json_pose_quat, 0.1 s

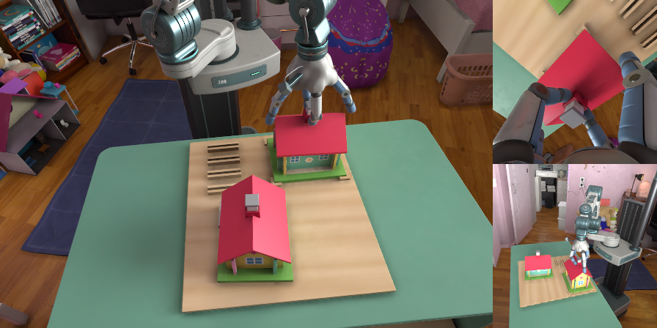R 475 120 177, 4 7 -100, -96 28 -2, 22, tips 0 -20 157, 99 0 155, 0 21 156, -97 0 156. Camera 970 -201 683, -61 19 -77, 35 94 -5
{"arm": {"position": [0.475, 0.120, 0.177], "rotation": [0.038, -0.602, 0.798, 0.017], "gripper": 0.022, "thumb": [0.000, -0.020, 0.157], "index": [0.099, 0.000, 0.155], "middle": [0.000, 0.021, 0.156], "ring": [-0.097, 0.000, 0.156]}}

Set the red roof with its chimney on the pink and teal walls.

{"arm": {"position": [0.475, 0.120, 0.175], "gripper": 0.007, "thumb": [0.000, 0.007, 0.140], "index": [0.098, 0.000, 0.155], "middle": [0.000, -0.020, 0.125]}}
